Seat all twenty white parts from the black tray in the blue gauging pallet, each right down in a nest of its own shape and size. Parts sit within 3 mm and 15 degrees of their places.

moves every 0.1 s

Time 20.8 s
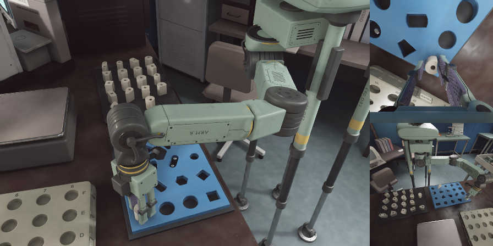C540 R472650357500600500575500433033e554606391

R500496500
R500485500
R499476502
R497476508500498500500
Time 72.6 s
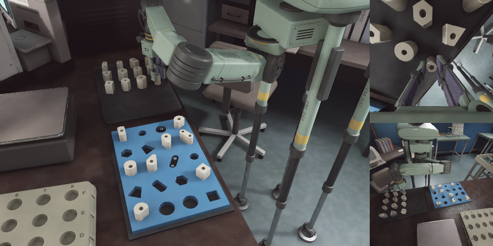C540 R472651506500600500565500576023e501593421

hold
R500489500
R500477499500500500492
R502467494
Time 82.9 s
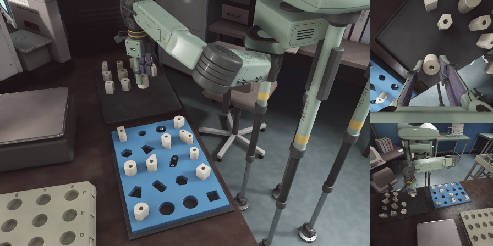C540 R463636478500600500536500593035e517589409

R512500444500494499500
R512501445500495500500
R512500445499495500500
R512500445499494500500
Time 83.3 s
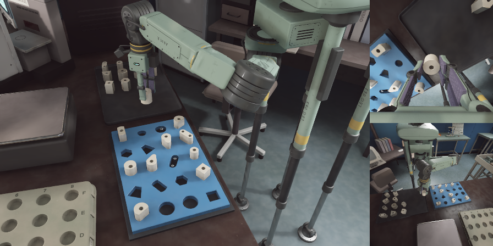C540 R468637455500600501528500596035e534594399

R512500446499494499500
R512500445499494499500
R512500445500495500500e537501493
R511500445500495500500e540494496
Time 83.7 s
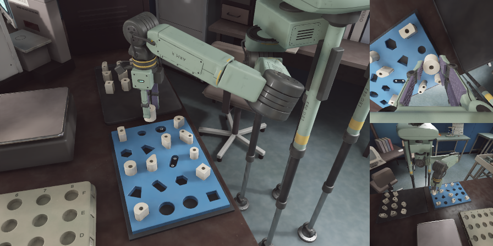C540 R472637432500600501520499598035e549597394

R512500444499494500500
R512500445499494500500
R512500445499495500500
R512500445499495500500
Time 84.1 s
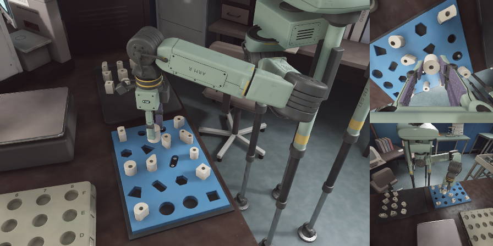C540 R477637409500600501513499599035e562597393

R512500446499494500500e520496502
R512500446500494500500e518490504
R512500445499495500500e513493503
R512500444499495500500e508499501
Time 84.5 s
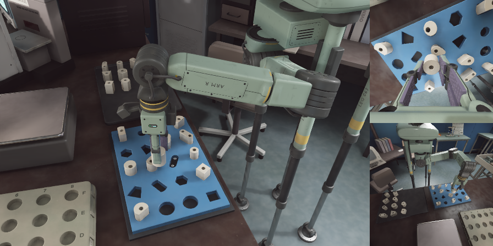C540 R482637387500600501505499600035e569596394

R512501444499494500500
R511500447499494500500
R510501452499495500500
R508505462499496500500
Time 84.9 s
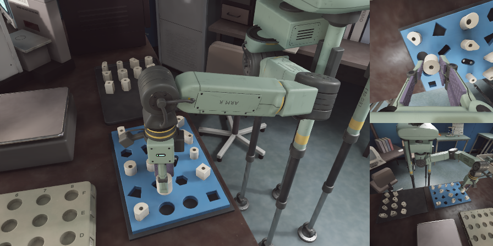C540 R486637366500600501497499600035e570597393

R505511474
R502515487499499500500
R500517496
R499515500
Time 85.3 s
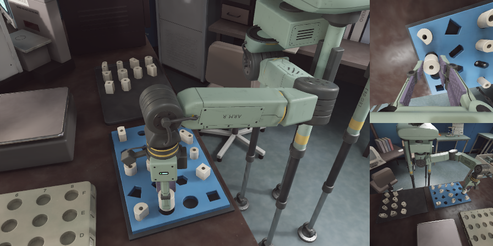C540 R487643361500600500495500600035e570600392

R500510500
R500504500
hold
hold
R500501501
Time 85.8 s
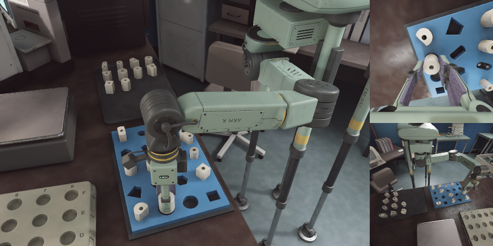C540 R487645361500600500495500600035e570601392

R499503501
R499505500
R500505500
R500505500
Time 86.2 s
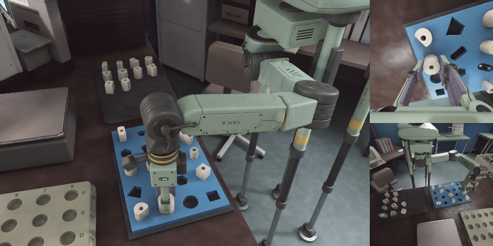C540 R487647361500600500495500600035e570602392

R500505500
R500505500
R500505500
R500504500
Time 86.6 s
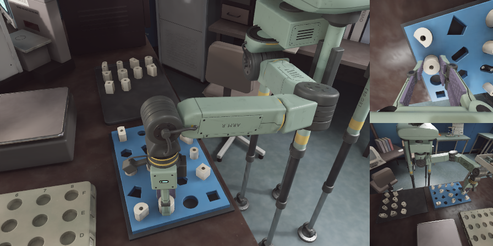C540 R487649361500600500495500600035e571603392

R500505500
R500504500
hold
hold
R500500500
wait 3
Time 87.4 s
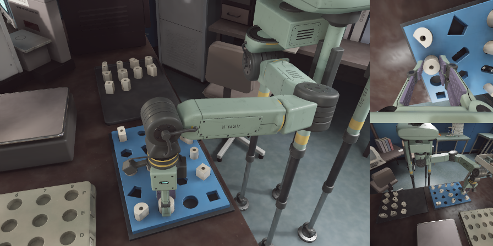C540 R487649361500600500495500600035e571603392

R500500500500500500510
R500500500500500500509
hold
hold
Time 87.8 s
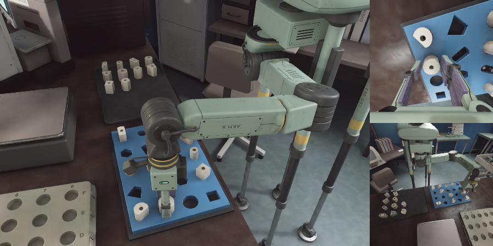C540 R487649361500600500495500600044e571603392

R500496500
R500485500
R499477503
R497476509
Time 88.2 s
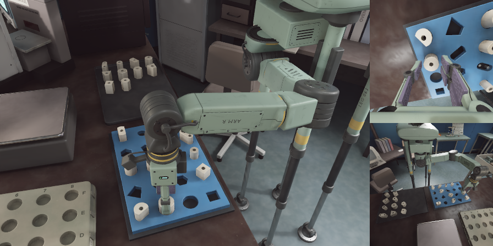C540 R487644361500600500495500600044e570601392

R494483518500500500494
R490491531
R487497541
R484500548
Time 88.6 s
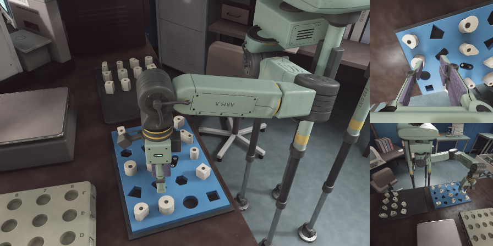C540 R483640373500600500495500600038e570598393

R482500552
R482500553501499500500
R482500554
R482500554
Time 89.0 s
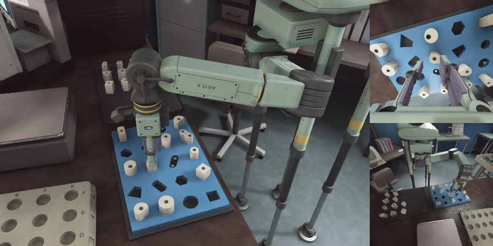C540 R476640394500600500494500600038e565595394

R483499553
R483499552
R482500554
R482500552
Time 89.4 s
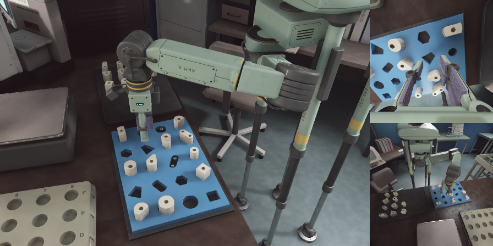C540 R469640416500600500494500600038e556592395

R482500552501499500500
R483500552
R483500553e464499508
R483500553e459509507
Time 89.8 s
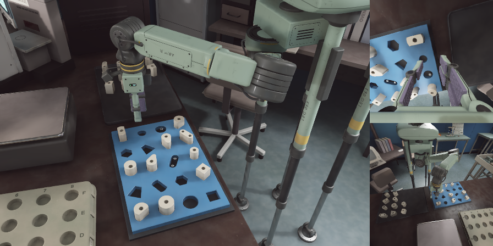C540 R462640438500600500493500600038e543589398

R482500553e458507510
R483500552e460498515
R483500553500499500500
R483500553e459498521
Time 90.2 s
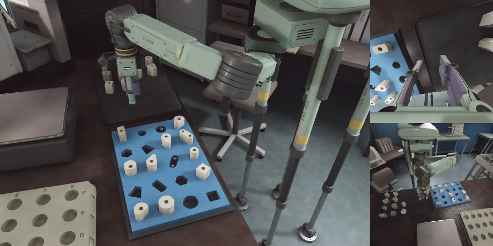C540 R455640460500600500493500600038e526589405

R482500552e456509522
R482500552e457508525
R483500553
R484500550
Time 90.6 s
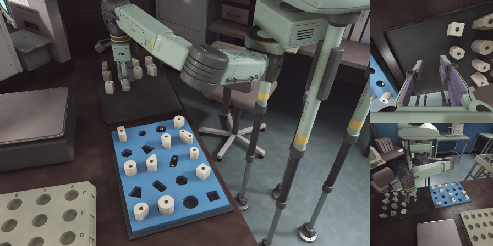C540 R448640482500600500493500600038e508590416

R486502544
R489506533
R493509521
R496510510
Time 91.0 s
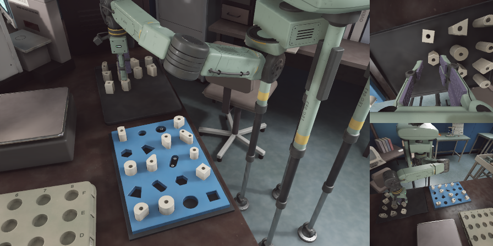C540 R444642497500600500493500600038e499589425

R499508503
hold
hold
hold
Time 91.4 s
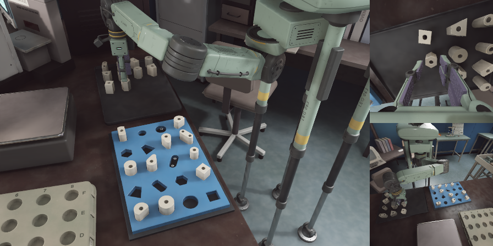C540 R443644497500600500493500600038e498590426

R500507500
R500514500
R500517500
R500514499500499500483
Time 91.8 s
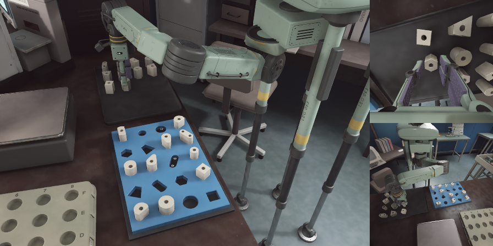C540 R443649497500600500493500600038e498592425

R500510500
R500505500
hold
hold
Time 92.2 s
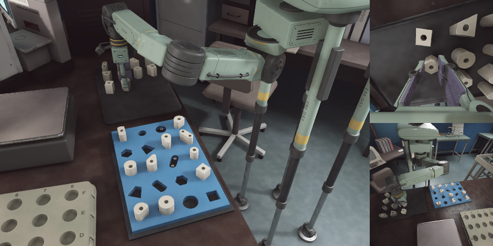C540 R443651497500600500492500600029e497593425

R500501500
hold
R500501500500500500490
hold
hold
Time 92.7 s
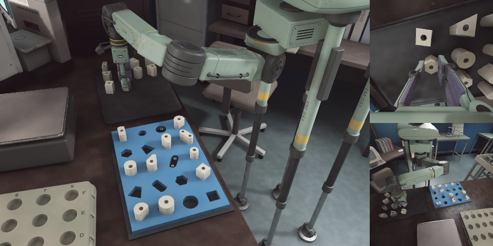C540 R443651497500600500492500600029e497593425

R500489500
R500476499
R501466493500501500500
R502466485500502500500
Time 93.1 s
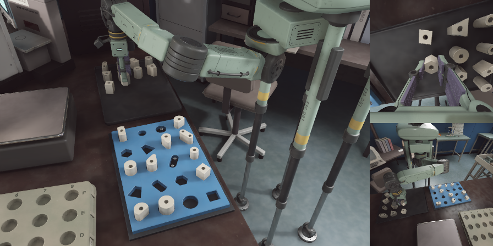C540 R444643496500600500492500600029e499590425

R504477471500503500500
R506490458500504499500
R508499448500505499500
R509500443500505500500e531512468
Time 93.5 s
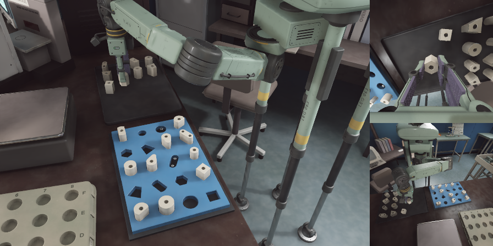C540 R446637481500600501498499600029e508589416

R510500440500505500500
R510500440499506500500
R509501441499506500500
R509500442499505500500
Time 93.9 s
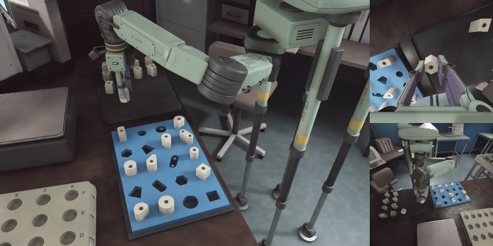C540 R449637457500600501506500600029e522594404

R509500441500505500500
R509500441500506499500
R509501441499506499500
R509501441499505500500e529495492
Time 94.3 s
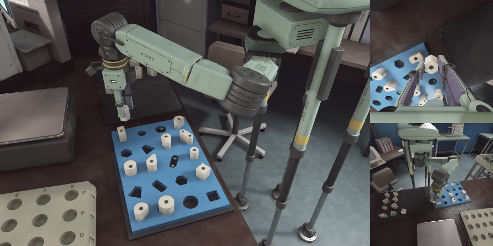C540 R453637433500600501514499599029e533598398

R509500443499505500500e528493494
R508500447499505500500e522498495
R506505460499504500500
R504511471
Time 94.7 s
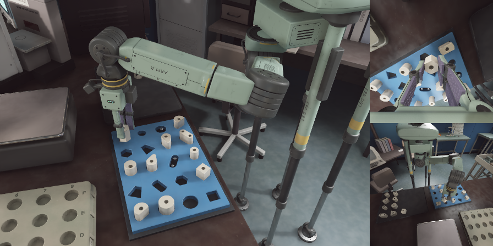C540 R456637411500600501520499598029e543597395

R502515486500501500500
R500517496500501501500
R500515500
R500510500
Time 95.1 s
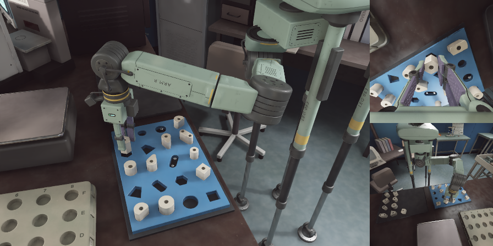C540 R457644408500600500522500598029e544601394

R500505500
hold
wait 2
R500500500
R500503500
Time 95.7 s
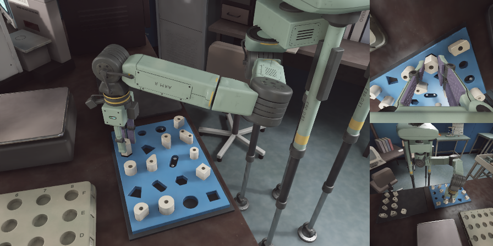C540 R457645408500600500522500598029e545601394

R500505500
R500505500
R500504500
R500505500
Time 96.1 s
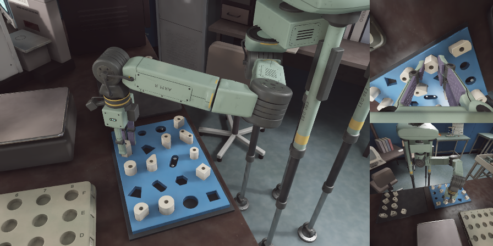C540 R456647408500600500522500598029e545602393

R500505500
R500505500
R500505500
R500505500
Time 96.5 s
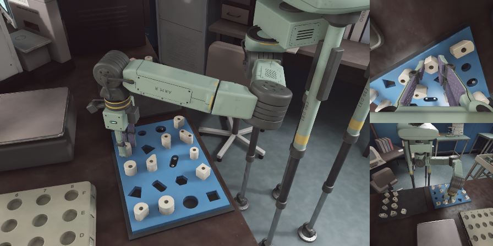C540 R456649408500600500522500598029e545603393

R500504500
hold
hold
R500500500
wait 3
R500500500500500500510
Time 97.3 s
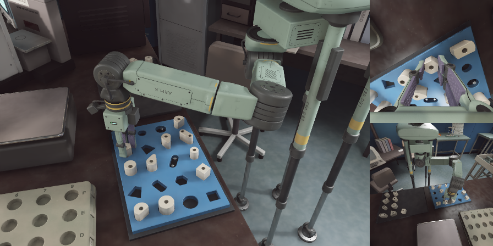C540 R456650408500600500522500598029e545603393

R500500500500500500507
hold
hold
R500496500
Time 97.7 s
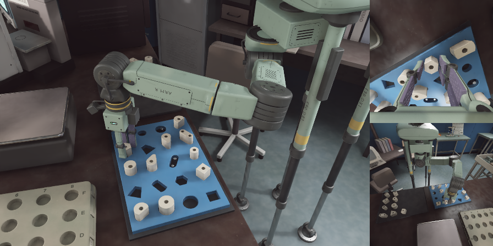C540 R457650408500600500522500598036e545603393

R500485500
R499476503
R497475509500499499500
R494482519
